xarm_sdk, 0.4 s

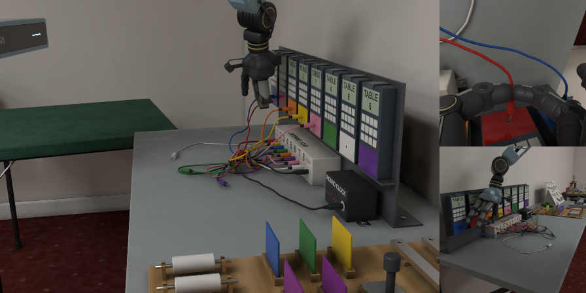R 760 350 114, 5 32 -94, -20 93 31, 0, tips 0 -12 159, 30 95 176, 0 8 162, -30 96 176. Base. Camera 705 -1193 411, -5 96 -27, 100 4 -3
arm.set_servo_cartesian([760.2, 349.9, 114.3, 161.9, 6.5, -170.0])
arm.set_gripper_position(0)
arm.move_thumb(0.0, -12.2, 159.1)
arm.move_index(30.3, 95.1, 175.7)
arm.move_middle(0.0, 7.8, 161.8)
arm.move_ring(-30.3, 95.8, 176.0)
base.move(0.0, 0.0, 0.0)

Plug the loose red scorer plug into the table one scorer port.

arm.set_servo_cartesian([757.3, 349.2, 117.1, 162.0, 5.5, -171.9])
arm.move_thumb(0.0, -1.3, 152.1)
arm.move_index(30.3, 104.1, 171.3)
arm.move_middle(0.0, -8.2, 150.8)
arm.move_ring(-30.3, 104.0, 171.6)
base.move(-0.1, 0.0, 0.0)
